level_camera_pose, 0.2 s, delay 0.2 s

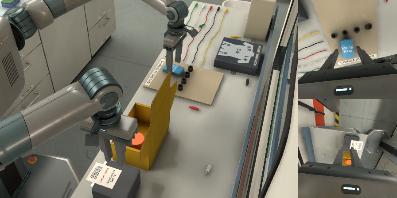R -88 710 530, 4 100 8, -93 0 37, 26. L 107 907 1181, 0 100 0, -48 0 -88, 76. Base. Camera 956, 0 69 73, 100 0 0
R478678382504600508407500537026 L527727545500600500452500412076 B500500500

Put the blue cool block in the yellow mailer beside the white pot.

R478677382504600508407500537026 L527732545500600500452500412076
